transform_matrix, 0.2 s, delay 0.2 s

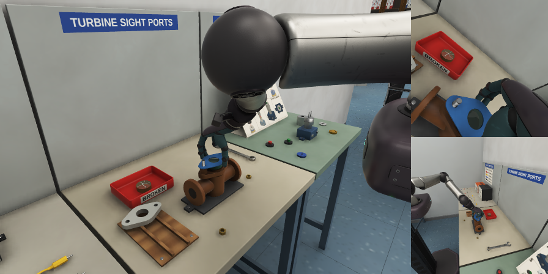R 543 -7 129, 0 0 -100, 100 -5 0, 66, tips 15 4 125, 24 86 126, 7 85 125, -10 43 56, -22 42 51. Base. Camera 121 543 505, 58 -71 -40, -78 -63 -1
matrix: 0.053 0.999 -0.004 0.543 0.999 -0.053 -0.002 -0.007 -0.002 -0.004 -1.000 0.129; gripper: 0.066; thumb: 0.015 0.004 0.125; index: 0.024 0.086 0.126; middle: 0.007 0.085 0.125; ring: -0.010 0.043 0.056; little: -0.022 0.042 0.051
base: 0.000 0.000 0.000

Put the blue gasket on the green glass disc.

matrix: 0.053 0.999 -0.004 0.543 0.999 -0.053 -0.002 -0.007 -0.002 -0.004 -1.000 0.124; gripper: 0.076; thumb: 0.015 -0.001 0.124; index: 0.024 0.092 0.126; middle: 0.007 0.092 0.125; little: -0.021 0.041 0.052
